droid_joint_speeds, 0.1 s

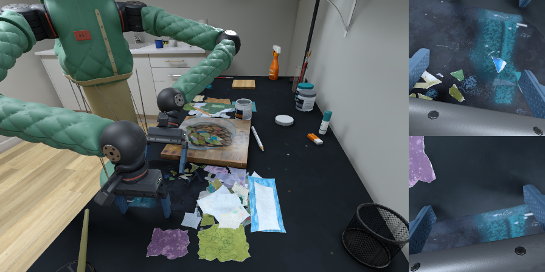R joints 74 19 -85 64 -105 82 -95, 967 -64 780, 2 -2 -100, -63 -77 0, 108. L joints 73 37 -92 98 -124 43 -151, 870 27 808, 47 -44 -77, -68 -73 0, 110. Torso joints 656. Camera 1334 -80 1201, -74 41 -53, 52 85 -5

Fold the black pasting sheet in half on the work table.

[0.00, -0.02, 0.00, -0.04, 0.00, 0.00, -0.02, 0.02, -0.09, -0.02, -0.02, -0.09, -0.06, -0.09, -0.02, 0.00, 0.000]
